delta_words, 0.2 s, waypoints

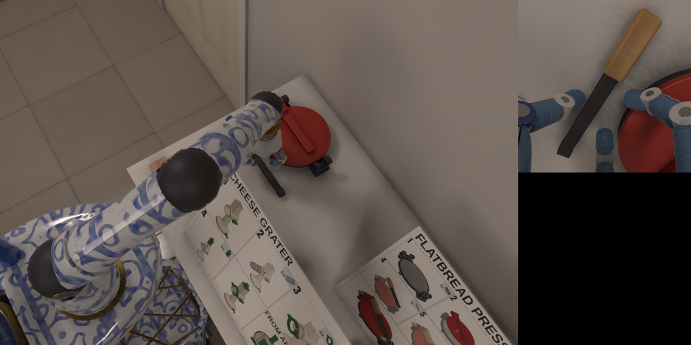R 41 1113 502, 1 100 1, 84 -1 54, 42, tips 0 -29 147, 25 15 147, -25 14 147. Base. Camera 1162, 3 92 38, 100 -3 0

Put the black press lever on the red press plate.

R down 5 near 1 tipaway 0 open 1t500501500i500500500m499500500 B500500500
